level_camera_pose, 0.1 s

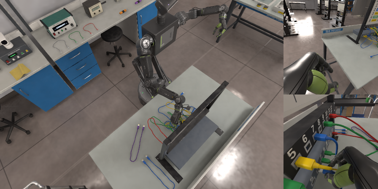R 232 1220 393, 42 79 -45, -78 6 -63, 1, tips 15 36 124, 17 59 125, 7 45 63, -10 43 56, -22 42 51. L 625 1038 1207, -54 77 -34, -54 -1 84, 14, tips 15 -26 124, 15 -67 126, 7 -44 74, -10 -40 66, -21 -39 60. Base. Camera 1322, -5 87 49, 100 6 0
R558805348542579455422506437001t500500500i500500500m500500500r500500500l500500500 L656760552446577466446499584014t500500500i500500500m500500500r500500500l500500500 B500500500

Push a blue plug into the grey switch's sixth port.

R558805348542579455422506437000t502517494i502483494m500500501r500499500
